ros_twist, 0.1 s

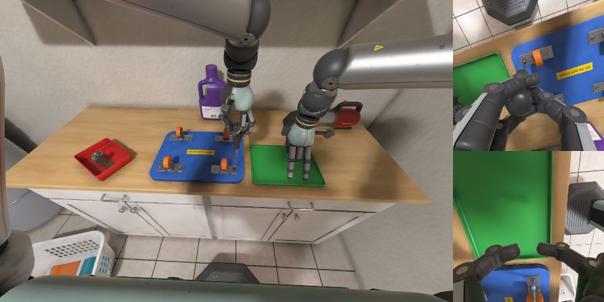R 506 -215 123, 0 1 -100, -100 1 0, 20, tips 0 -20 129, 23 102 129, 0 18 131, -23 99 132. L 514 -9 233, -4 3 -100, 39 92 1, 24, tips 0 10 145, 23 7 141, 0 -32 146, -23 10 141. Base. Camera 134 2 543, 68 3 -74, 4 -100 0

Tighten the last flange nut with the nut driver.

right_twist: {linear: {x: 0.000, y: 0.000, z: 0.000}, angular: {x: 0.00, y: 0.00, z: 0.00}}
right_gripper: {position: 0.020}
right_thumb: {thumb_x: 0.000, thumb_y: 0.000, thumb_z: 0.000}
right_index: {index_x: 0.000, index_y: 0.000, index_z: 0.000}
right_middle: {middle_x: 0.000, middle_y: 0.000, middle_z: 0.000}
right_ring: {ring_x: 0.000, ring_y: 0.000, ring_z: 0.000}
left_twist: {linear: {x: 0.016, y: -0.016, z: 0.000}, angular: {x: -0.02, y: 0.00, z: -2.02}}
left_gripper: {position: 0.009}
left_thumb: {thumb_x: 0.000, thumb_y: 0.000, thumb_z: 0.000}
left_index: {index_x: 0.000, index_y: 0.000, index_z: 0.000}
left_middle: {middle_x: 0.000, middle_y: 0.000, middle_z: 0.000}
left_ring: {ring_x: 0.000, ring_y: 0.000, ring_z: 0.000}
cmd_vel: {linear: {x: 0.000, y: 0.000}, angular: {z: 0.00}}
